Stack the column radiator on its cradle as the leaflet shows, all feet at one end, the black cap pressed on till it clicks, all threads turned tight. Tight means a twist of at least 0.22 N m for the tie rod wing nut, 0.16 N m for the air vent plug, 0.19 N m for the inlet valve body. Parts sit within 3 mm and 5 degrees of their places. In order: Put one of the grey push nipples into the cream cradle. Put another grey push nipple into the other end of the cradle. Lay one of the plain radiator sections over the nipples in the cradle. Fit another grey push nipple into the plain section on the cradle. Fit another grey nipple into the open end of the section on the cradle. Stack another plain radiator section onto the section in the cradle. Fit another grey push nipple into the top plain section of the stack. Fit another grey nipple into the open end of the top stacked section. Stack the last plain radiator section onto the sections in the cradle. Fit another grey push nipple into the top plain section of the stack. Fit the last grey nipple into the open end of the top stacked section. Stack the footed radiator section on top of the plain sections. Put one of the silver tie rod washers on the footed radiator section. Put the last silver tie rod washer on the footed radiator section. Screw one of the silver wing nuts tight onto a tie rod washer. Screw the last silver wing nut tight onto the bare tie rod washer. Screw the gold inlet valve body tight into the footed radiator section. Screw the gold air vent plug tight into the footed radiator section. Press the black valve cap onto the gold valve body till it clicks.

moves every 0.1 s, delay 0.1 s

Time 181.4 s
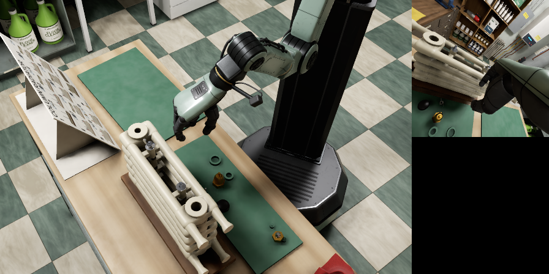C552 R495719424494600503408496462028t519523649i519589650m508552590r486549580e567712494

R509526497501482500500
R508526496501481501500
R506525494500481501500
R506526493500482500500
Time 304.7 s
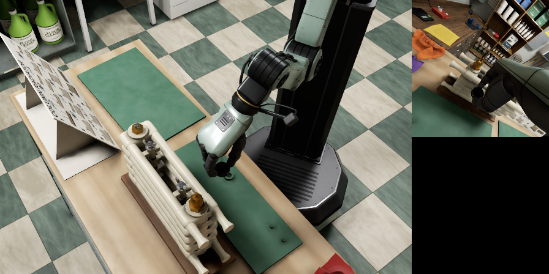C552 R510711395499600499418498443017t520530649i520579650m508554575r486551567e566705478

R477465468
R477474463500499499500
R481487465
R486498472
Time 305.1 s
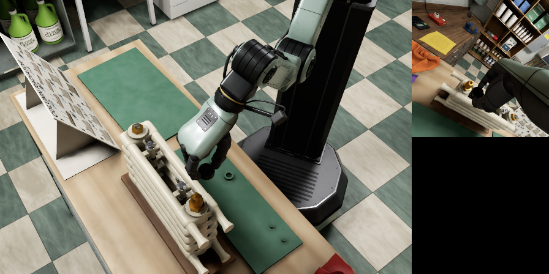C552 R500696381500600500418500443017t520530649i520579650m508554575r486551567e556690462

R493508484
R498513494
R500510499
hold
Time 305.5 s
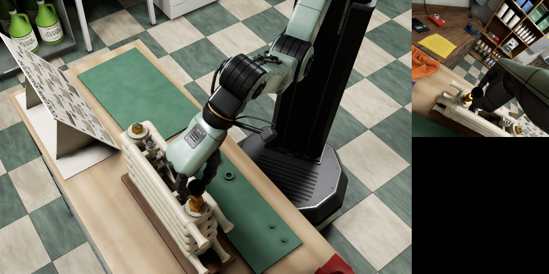C552 R496698373500600500418501443017t520530649i520579650m508554575r486551567e554685458

hold
R499503499
R499505499
R500506500
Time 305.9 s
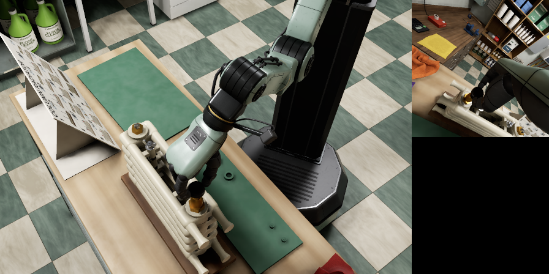C552 R496699373500600500418500443017t520530649i520579650m508554575r486551567e554686459

R500506500
R500506500
R500505500
R500504500
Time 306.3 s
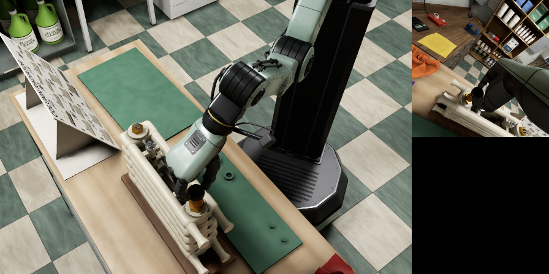C552 R496702373500600500418500443017t520530649i520579650m508554575r486551567e555687459

hold
hold
hold
R500503500t503531490i505472490m500500501r500500501
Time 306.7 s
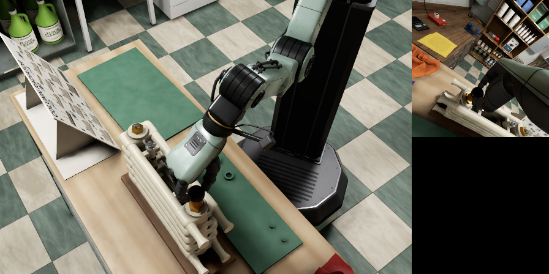C552 R496703373500600500418500443017t520530649i520579650m508554575r486551567e555687460

R500506500t505540485i507463485
R500507500t505541484i507463484
R500508500i507462484r500500499
R500511499
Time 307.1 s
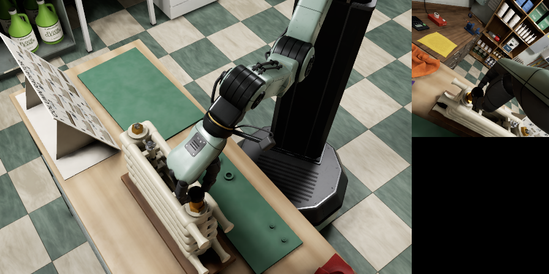C552 R496704373500600499418499443016t520531649i520579650m508554576r486551568e555688460

R499512499t504540484m500500499
R499512499
R499511499
R499507499i507460483
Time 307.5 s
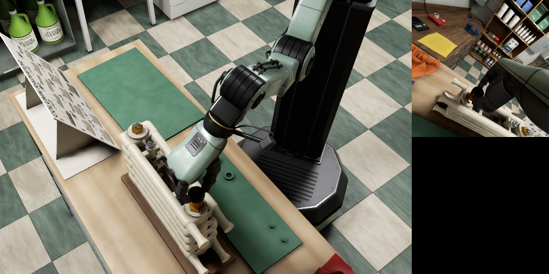C552 R496704373499600499418499442016t520531648i521579650m509554576r486551567e555688460

R499502499
R499499499
R499496499
hold
